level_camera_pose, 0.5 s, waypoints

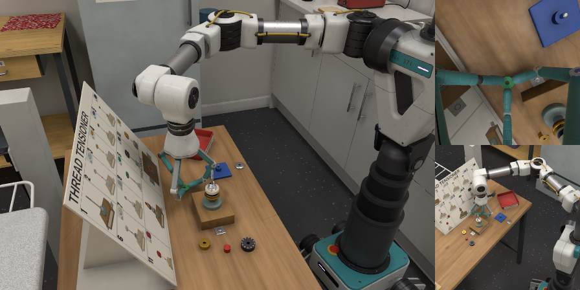R -79 648 682, 0 100 0, 75 0 -67, 17, tips 0 -14 166, 14 8 167, -14 8 167. Camera 640, 1 58 81, 100 -1 0
R480662420500600500575500433017t500500500i500500500m500500500

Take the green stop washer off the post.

R480665420500600500575500433002t500504498i494497497m506497497
